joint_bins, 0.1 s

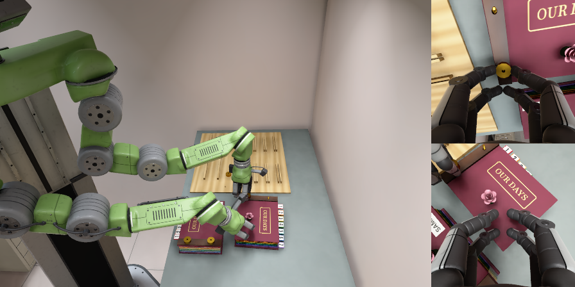R joints -56 40 13 34 39 -68 71, 405 422 67, 3 58 -82, 100 -5 0, 12, tips 18 -14 146, 18 14 147, -18 13 147, -18 -13 147. L joints 58 -21 75 46 136 125 -164, 296 542 64, 0 0 -100, 46 -89 0, 19, tips 18 18 146, 18 -17 147, -18 -8 143, -18 8 144. Torso joints 697. Base. Camera 864 -87 904, -61 55 -57, 70 71 -7

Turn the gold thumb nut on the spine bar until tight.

128 128 128 128 128 128 128 24 128 128 128 128 128 128 128 128 128 128 128 128 128 128 128 128 128 128 128 35 128 133 130 127 119 130 128 127 128 128 129 128 128 128 128 128
